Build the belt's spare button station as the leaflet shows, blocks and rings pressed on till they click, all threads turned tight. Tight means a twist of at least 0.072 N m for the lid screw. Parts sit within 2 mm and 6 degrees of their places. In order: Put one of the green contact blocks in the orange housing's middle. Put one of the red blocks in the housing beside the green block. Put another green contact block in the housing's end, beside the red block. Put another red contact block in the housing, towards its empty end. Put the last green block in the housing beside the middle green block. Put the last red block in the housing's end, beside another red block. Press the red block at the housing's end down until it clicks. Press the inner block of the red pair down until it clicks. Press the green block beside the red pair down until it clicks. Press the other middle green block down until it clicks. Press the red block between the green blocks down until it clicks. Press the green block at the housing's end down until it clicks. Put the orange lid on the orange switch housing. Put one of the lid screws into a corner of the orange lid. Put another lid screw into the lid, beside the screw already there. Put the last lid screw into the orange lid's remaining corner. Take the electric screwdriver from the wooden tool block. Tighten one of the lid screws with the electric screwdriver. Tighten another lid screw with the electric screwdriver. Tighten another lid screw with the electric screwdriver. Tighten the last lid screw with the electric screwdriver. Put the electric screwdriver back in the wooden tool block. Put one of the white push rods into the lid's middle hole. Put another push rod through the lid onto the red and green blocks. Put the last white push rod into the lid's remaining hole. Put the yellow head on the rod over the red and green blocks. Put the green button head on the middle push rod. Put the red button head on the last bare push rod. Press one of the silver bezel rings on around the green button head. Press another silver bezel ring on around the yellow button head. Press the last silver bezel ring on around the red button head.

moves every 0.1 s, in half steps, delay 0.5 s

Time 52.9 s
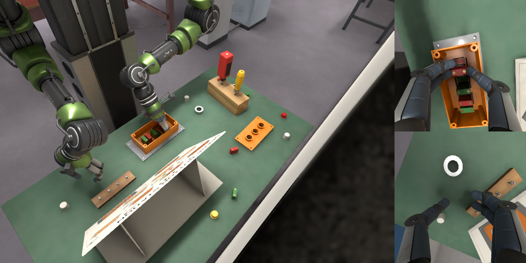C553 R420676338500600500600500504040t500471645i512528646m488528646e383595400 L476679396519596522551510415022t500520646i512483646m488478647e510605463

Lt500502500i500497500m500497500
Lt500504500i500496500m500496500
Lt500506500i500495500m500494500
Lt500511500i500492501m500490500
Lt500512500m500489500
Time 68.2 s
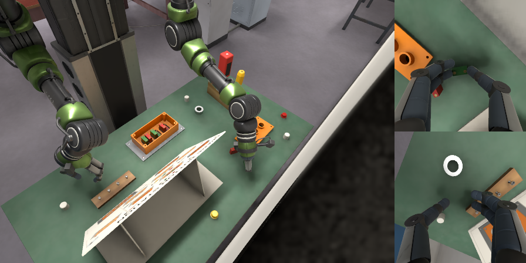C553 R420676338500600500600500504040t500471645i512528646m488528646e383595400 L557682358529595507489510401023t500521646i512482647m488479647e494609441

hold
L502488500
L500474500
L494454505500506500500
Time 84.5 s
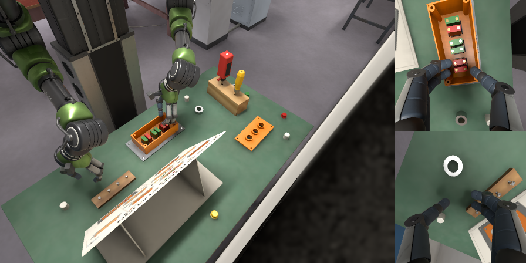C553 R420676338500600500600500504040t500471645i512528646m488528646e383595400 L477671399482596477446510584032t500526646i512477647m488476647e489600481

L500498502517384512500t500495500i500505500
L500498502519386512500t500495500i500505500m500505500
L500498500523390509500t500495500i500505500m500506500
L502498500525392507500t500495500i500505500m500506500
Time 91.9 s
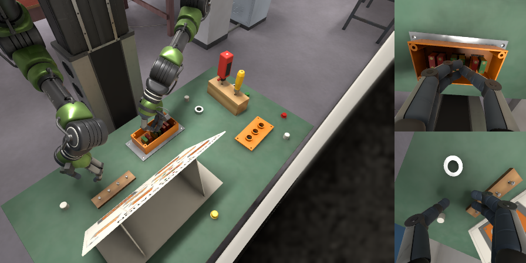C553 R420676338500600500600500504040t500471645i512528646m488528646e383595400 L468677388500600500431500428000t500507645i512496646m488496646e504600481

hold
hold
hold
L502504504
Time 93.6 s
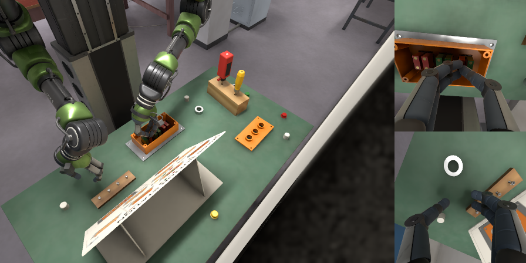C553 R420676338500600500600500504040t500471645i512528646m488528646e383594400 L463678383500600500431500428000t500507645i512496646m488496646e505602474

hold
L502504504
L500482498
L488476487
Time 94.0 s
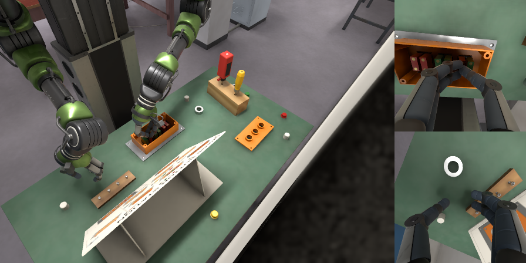C553 R420676338500600500600500504040t500471645i512528646m488528646e383594400 L463678383499600499431499427000t500507644i512496646m488496646e505602475

L477478474
L480494480
L489508489
L496518498
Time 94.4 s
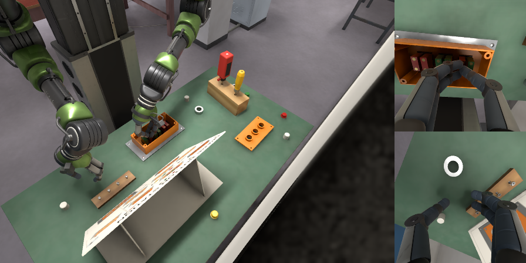C553 R420676338500600500600500504040t500471645i512528646m488528646e383595400 L463677383500600500431500427000t500507645i512496646m488496646e505602475

L500526502
L502528504
L503526506
L505530507
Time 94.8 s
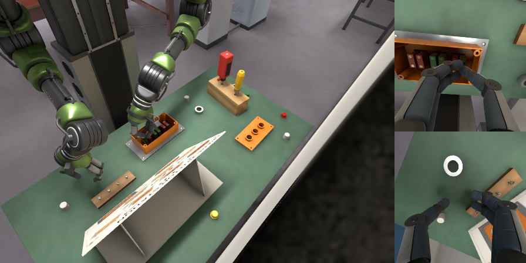C553 R420676338500600500600500504040t500471645i512528646m488528646e383595400 L460676380500600500431500428000t500507645i512496646m488496646e505604471

L505534509
hold
hold
hold
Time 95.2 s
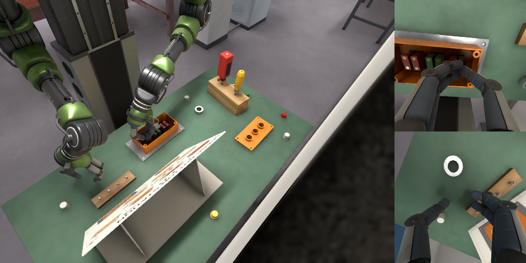C553 R420676338500600500600500504040t500471645i512528646m488528646e383594400 L460678380499600500431499427000t500507645i512497646m488497646e504604471

L505522506
L502508504
L500470500
L500434498t500500501i500499501m500499501
L510428499500496500500t500512503i500487503m500487503
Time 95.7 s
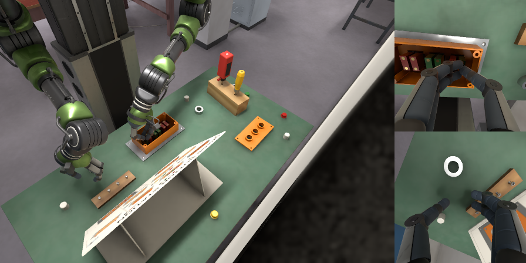C553 R420676338500600500600500504040t500471645i512528646m488528646e383594400 L460678380499600499431498427000t500507645i512496645m488497645e505603471

L531454505500490500500t500535504i500464504m500467504
L572488512502474500500t500544501i500455501m500453501
L612506515502460500500t500540497i500464499
L647512519502448500500t500524496i500473496m500472496
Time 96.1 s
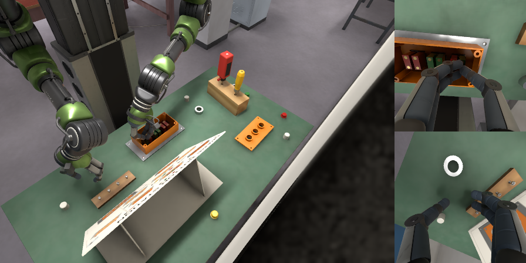C553 R420676338500600500600500504040t500471645i512528646m488528646e383595400 L460674380500600500431500428000t500507645i512496646m488496646e505604471

L664510522500442498500
L666508523500440498500
L664508524502438496500
L662508524504434496500t500501500
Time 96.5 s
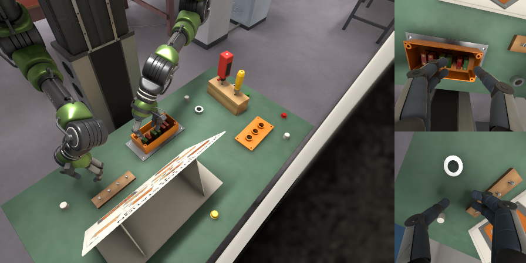C553 R420676338500600500600500504040t500471645i512528646m488528646e383595400 L470669381499600501441500419074t500547648i512457649m488456650e501601478

L662510524504430496500
L664510522506424495500
L665508521506422495500
L665508521506420497500
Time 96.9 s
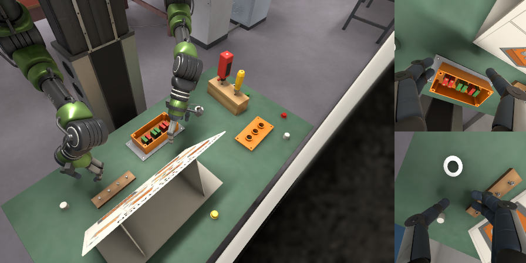C553 R420676338500600500600500504040t500471645i512528646m488528646e383595400 L498671385499600501472501404099t500558645i512442647m488442647e482599483

L666508523504422498500
L666508523502426496500
L664508526497430494500
L652506525495440494500
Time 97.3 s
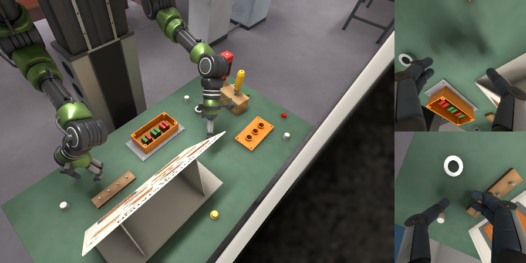C553 R420676338500600500600500504040t500471645i512528646m488528646e383595400 L526672389499600503515503401100t500559645i512442647m488442647e470602470

L628504524493450495500
L580508515496470496500
L535514506
L506514501
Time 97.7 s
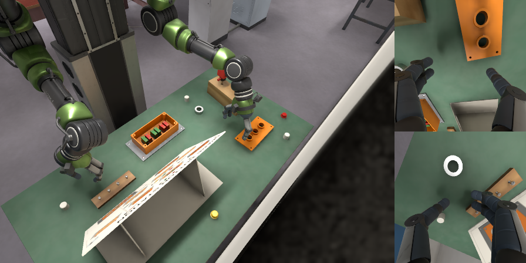C553 R420676338500600500600500504040t500471645i512528646m488528646e383595400 L557674394498600502560503420100t500559645i512442647m488442647e475606455

hold
hold
hold
hold
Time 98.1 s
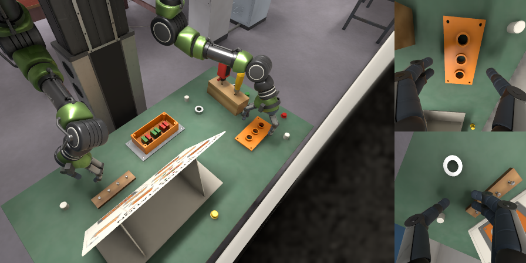C553 R420676338500600500600500504040t500471645i512528646m488528646e383595400 L570675396499600500573501432100t500559645i512442647m488442647e482608448

hold
hold
L500508500
L500520500
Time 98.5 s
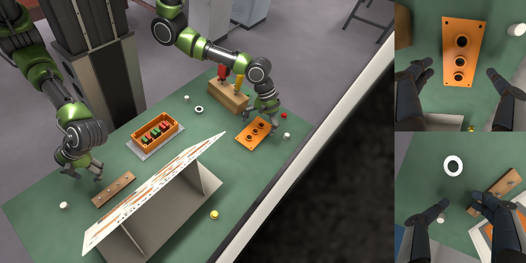C553 R420676338500600500600500504040t500471645i512528646m488528646e383595400 L570676396499600500573500432100t500559645i512442647m488442647e482608448

L500542502500502500500
L500558502
L500554502
L498540500
L498520500
hold
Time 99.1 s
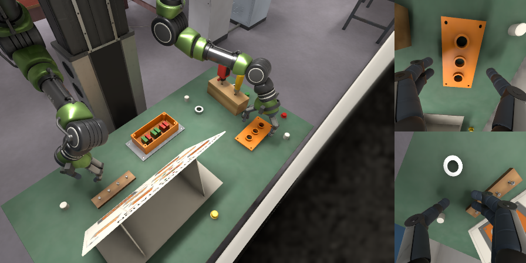C553 R420676338500600500600500504040t500471645i512528646m488528646e383595400 L570678396499600500573500432100t500559645i512442647m488442647e483608447

hold
hold
Lt500491500i500509500m500509500
Lt500488500i500512500m500512500
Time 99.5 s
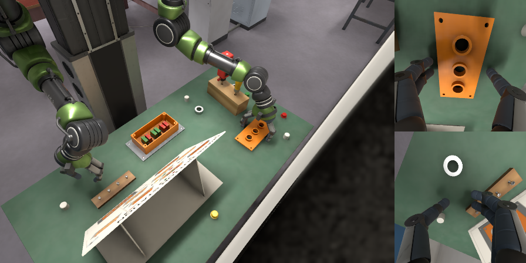C553 R420676338500600500600500504040t500471645i512528646m488528646e383595400 L570687396499600500573501431100t500559645i512442647m488442647e484608447

Lt500488500i500512500m500512500
Lt500496500i500503500m500503500
Lt500494500i500504500m500504500
Lt500489500i500507500m500507500
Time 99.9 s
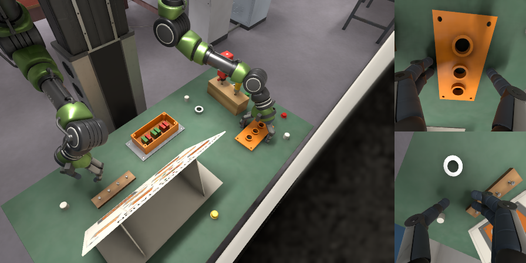C553 R420676338500600500600500504040t500471645i512528646m488528646e383595400 L570688396499600500573500431092t500555645i512446647m488446647e484608447

Li500508500m500508500
Lt500488500i500511500m500511500
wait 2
L502486500500498500500
L500472500
L490456497502510500500
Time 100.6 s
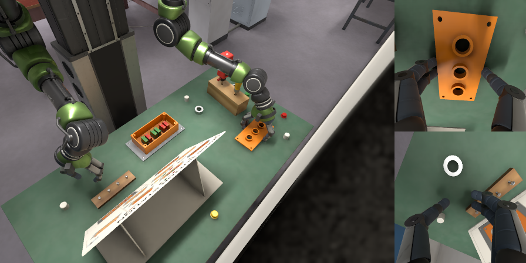C553 R420676338500600500600500504040t500471645i512528646m488528646e383595400 L570688396499600500573500431079t500548645i512452647m488452647e484608447

L471450495504526500500
L436462487506560501500
L401478481508590503500
L381484477507612505500
L373480478505620506500
L371476484503620506500
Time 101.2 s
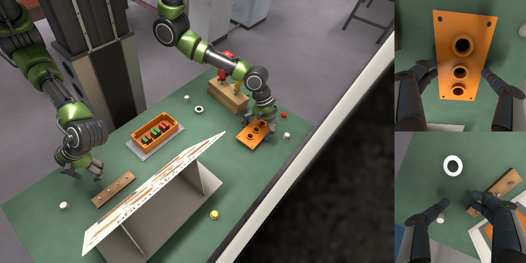C553 R420676338500600500600500504040t500471645i512528646m488528646e383595400 L569682396500600501569501428079t500548645i512452647m488452647e482608448

L372476492501618506500
L369476499497616506500
L366476505496616504500
L360478506494616505500
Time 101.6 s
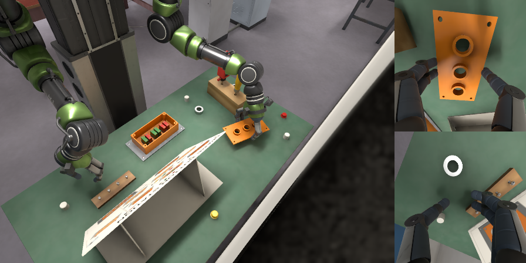C553 R420676338500600500600500504040t500471645i512528646m488528646e383595400 L551678392500600506517506402079t500548645i512452647m488452647e476607453

L358478506494616505500
L356480504496616504500
L355482502496618504500
L359484498498618504500
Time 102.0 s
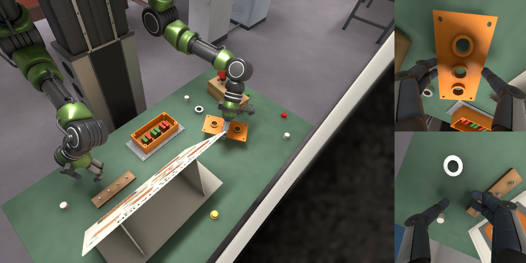C553 R420676338500600500600500504040t500471645i512528646m488528646e383595400 L528674391502600505450506414079t500548645i512452647m488452647e472605461

L365488495498616504500
L368490493498616502500
L374492492498616502500
L386494491498610500500
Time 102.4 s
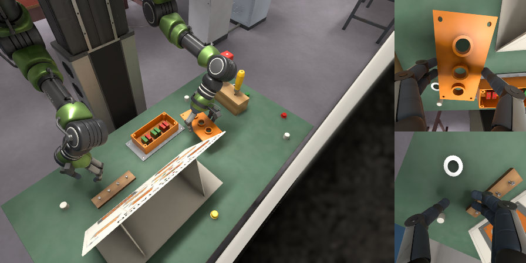C553 R420676338500600500600500504040t500471645i512528646m488528646e383595400 L507670392504600501409504458079t500548645i512452647m488452647e476603472

L404498491500594500500
L441510493504560502500
L475522497508524503500
L496522500
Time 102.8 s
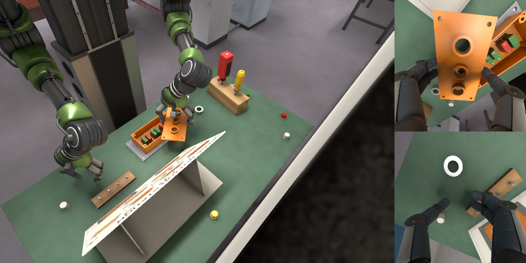C553 R420676338500600500600500504040t500471645i512528646m488528646e383595400 L484668391503600498403503526079t500548645i512452647m488452647e491604472

hold
L502504500
hold
hold
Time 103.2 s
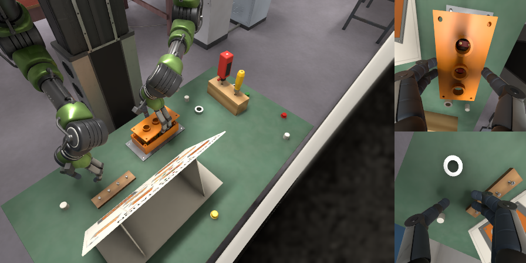C553 R420676338500600500600500504040t500471645i512528646m488528646e383595400 L469669390501600497428503569079t500548645i512452647m488452647e497606463

hold
hold
L500506500
L498516500
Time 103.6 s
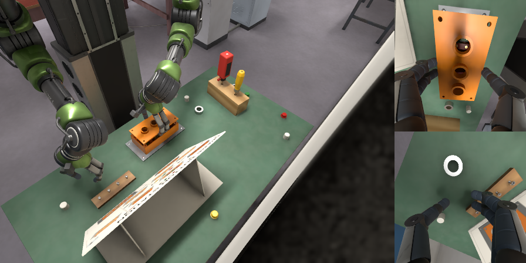C553 R420676338500600500600500504040t500471645i512528646m488528646e383595400 L469671390500600499428501569079t500548645i512452647m488452647e496607462

L498522500
L500522500
L500520502
L500518500
hold
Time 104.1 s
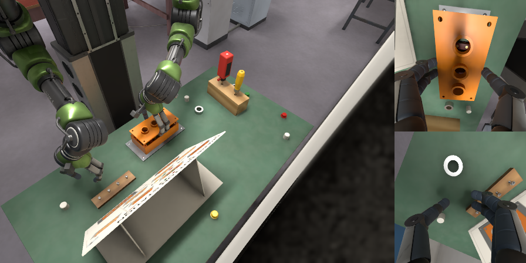C553 R420676338500600500600500504040t500471645i512528646m488528646e383595400 L469672389500600499428501569079t500548645i512452647m488452647e496607462

L500506500
hold
hold
Lt500494500i500505500m500505500
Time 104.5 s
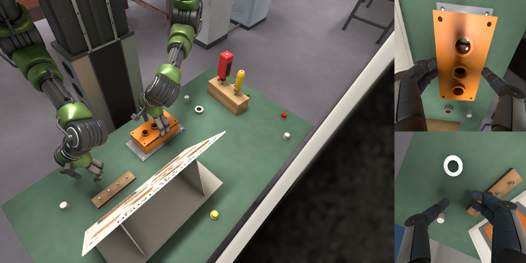C553 R420676338500600500600500504040t500471645i512528646m488528646e383595400 L469675389500600500427501569079t500548645i512452647m488452647e496607461

Lt500499500i500500501m500500501
Lt500502500i500498500m500498500
Lt500503500i500497500m500497500
Lt500504500i500497500m500497500
Lt500507500i500494500m500494500
Li500495500m500495500
Li500497500
Lt500501500
hold
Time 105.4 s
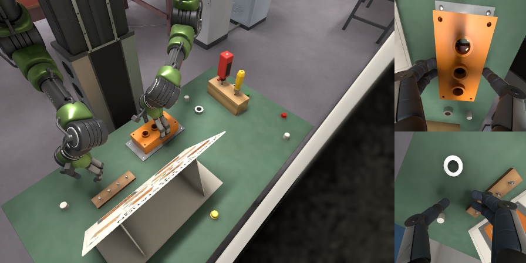C553 R420676338500600500600500504040t500471645i512528646m488528646e383595400 L469677389500600499428501569085t500551645i512449647m488449647e496607461

L500492500
L498480500500502500500
L502460502500500498500t500491500i500508500m500508500
L510440501500494498500t500488500i500511500m500511500
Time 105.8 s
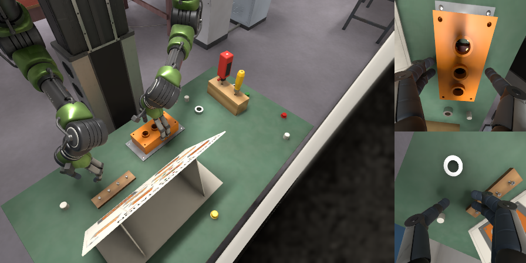C553 R420676338500600500600500504040t500471645i512528646m488528646e383595400 L469677389500600499428501569095t500557645i512445647m488445647e496607461

L538434500497470494500t500488500i500511500m500511500
L580446497493436491500t500488500i500511500m500511500
L619452501490406487500t500498500i500501500m500501500
L648444507492386485500t500494500i500504500m500505500
L657434516494380485500i500505500m500505500
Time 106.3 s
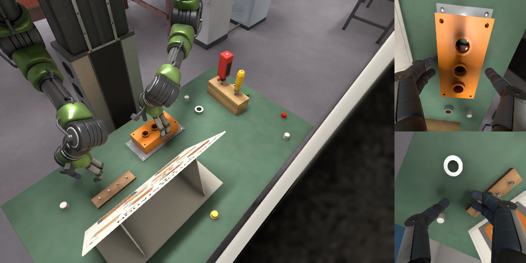C553 R420676338500600500600500504040t500471645i512528646m488528646e383595400 L469672389501600499428501569087t500553646i512448647m488448647e496607462

L658432522498380486500t500496500i500505500m500505500
L652432527503382490500i500501500m500501500
L650432529507382493500t500494499i500504499m500504499
L651430531508382497500t500499500i500501500m500501500
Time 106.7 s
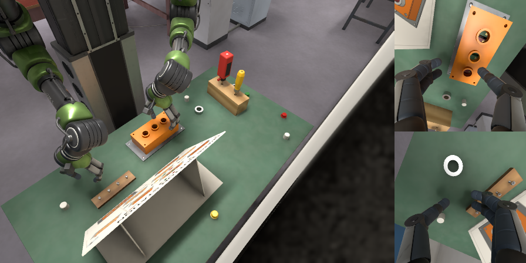C553 R420676338500600500600500504040t500471645i512528646m488528646e383595400 L487661389508600497404508528067t500542646i512457647m488457647e489604471

L649432537508382499500t500501500i500501500m500501500
L648434545504382502500
L648436560500380502500
L643438574494382501500
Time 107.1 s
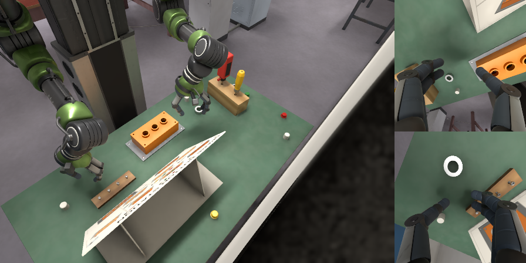C553 R420676338500600500600500504040t500471645i512528646m488528646e383595400 L513649394512599506410514459058t500537645i512462647m488462647e475603468

L635438587490384497500
L624436601485384494500
L614432614483382490500
L588440603485400490500
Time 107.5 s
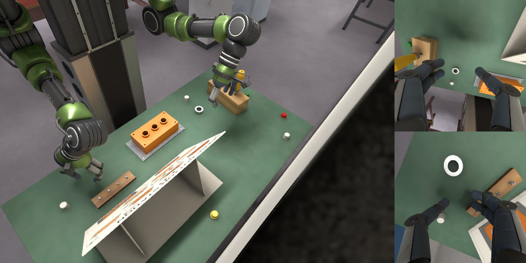C553 R420676338500600500600500504040t500471645i512528646m488528646e383595400 L538638401503599514458514410058t500538645i512463647m488463647e475607453

L554458570491434491500
L526480535495466494500
L510492513
hold
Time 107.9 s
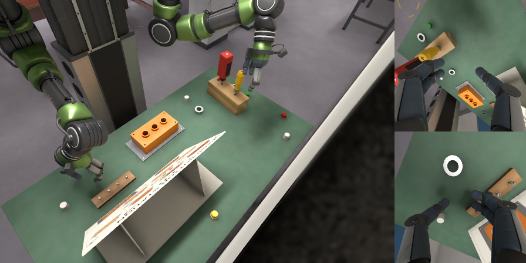C553 R420676338500600500600500504040t500471645i512528646m488528646e383595400 L558628415496600507517507402058t500538645i512463647m488463647e481608444

hold
hold
B496500500
B486501500
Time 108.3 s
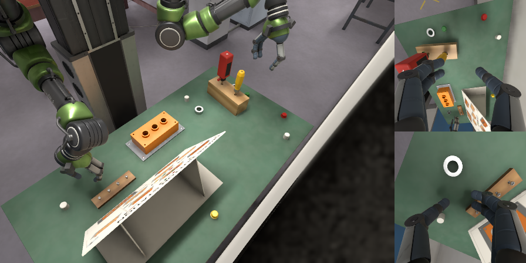C553 R420676338500600500600500504040t500471645i512528646m488528646e383595400 L567622426499600499553500415058t500538645i512463647m488463647e484608442

B472501501
B458501501
B448502501
B444502501
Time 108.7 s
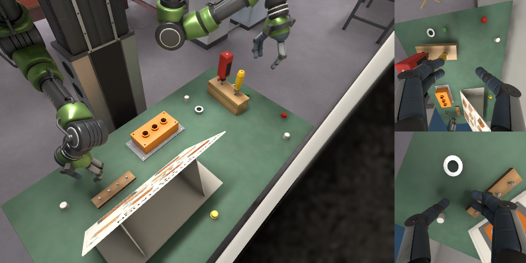C553 R420676338500600500600500504040t500471645i512528646m488528646e383595400 L568622426500600500554500416058t500538645i512463647m488463647e483608443

B445502502
B451502501
B462502501
B476501500
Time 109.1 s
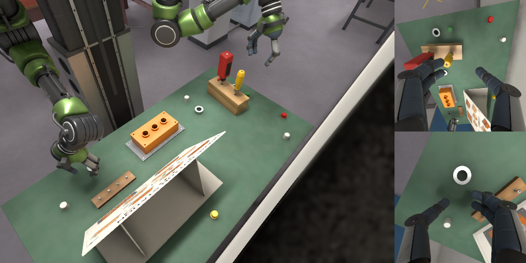C553 R409676349500600500600500504040t500471645i512528646m488528646e371594412 L556622438500600500554500416058t500538645i512463647m488463647e471608454

B490500500
hold
hold
hold
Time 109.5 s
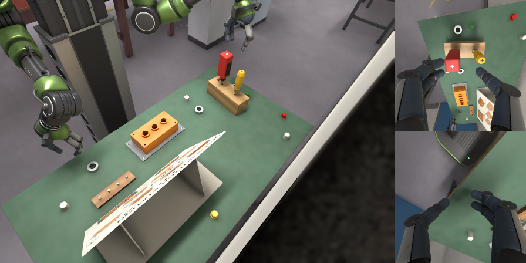C553 R393676366500600499600500504040t500471645i512528646m488528646e357595427 L540621456500600499554499416058t500538645i512463647m488463647e457608470

hold
hold
R504498502500496500500t500504500i500496500m500496500 B500500500
R519500494500488500500t500511500i500489500m500489500
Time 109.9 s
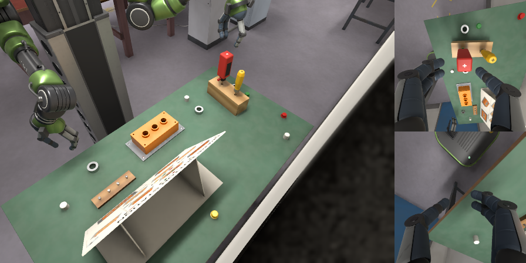C553 R393676366500600500600500504040t500471645i512528646m488528646e355595428 L539622456500600500554500416058t500538645i512463647m488463647e455608472

R556502476502468500500t500503500i500498500m500498500
R592502457504448498500t500502500i500498500m500498500
R625502446504430498500t500501500i500498500m500498500
R640500440504420496500t500504499m500496499
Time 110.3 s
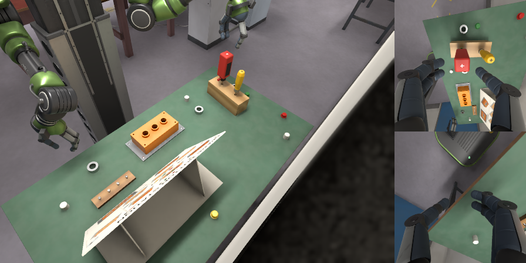C553 R392676366500600500600500504040t500471645i512528646m488528646e355595428 L539622456500600500554500416058t500538645i512463647m488463647e455608471

R644500441504416496500t500503500m500497500
R642500441503416494500t500501500i500499500m500499500
R643500443503418494500t500502500i500498500m500498500
R639500444503420494500t500500501i500499500m500499500
